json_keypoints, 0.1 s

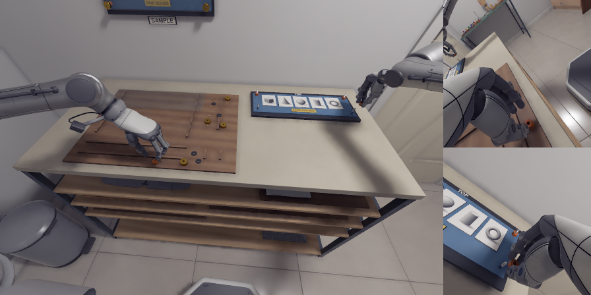R 807 -462 84, 0 1 -100, 100 0 0, 8, tips 16 38 134, 26 62 135, 6 63 135, -11 46 62. L 488 265 59, -1 -1 -100, 2 100 -1, 26, tips 15 -30 134, 26 -71 135, 7 -72 135, -11 -43 71. Base. Camera 134 8 514, 66 7 -75, 11 -99 0
{"right": {"points": [807.2, -462.6, 203.5, 793.0, -462.0, 83.5, 821.2, -461.9, 83.5], "thumb": [16.5, 38.0, 134.0], "index": [26.0, 62.3, 135.2], "middle": [6.4, 62.6, 135.1], "ring": [-10.7, 45.7, 61.8]}, "left": {"points": [489.0, 266.2, 178.7, 488.8, 288.2, 58.5, 487.9, 242.4, 58.9], "thumb": [15.1, -29.5, 134.4], "index": [25.7, -71.5, 135.3], "middle": [7.0, -71.7, 135.0], "ring": [-10.8, -43.4, 71.1]}, "base": [0.0, 0.0, 0.000]}

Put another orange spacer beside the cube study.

{"right": {"points": [809.4, -473.2, 203.3, 799.6, -473.4, 83.3, 819.6, -473.4, 83.3], "thumb": [15.5, 44.0, 133.0], "index": [25.4, 59.5, 134.3], "middle": [7.0, 58.9, 133.3], "ring": [-10.7, 45.7, 62.4]}, "left": {"points": [489.4, 266.3, 178.5, 489.0, 288.5, 58.3, 488.1, 242.7, 58.6], "thumb": [14.9, -29.6, 134.4], "index": [25.8, -72.0, 135.3], "ring": [-10.8, -43.4, 71.2]}}
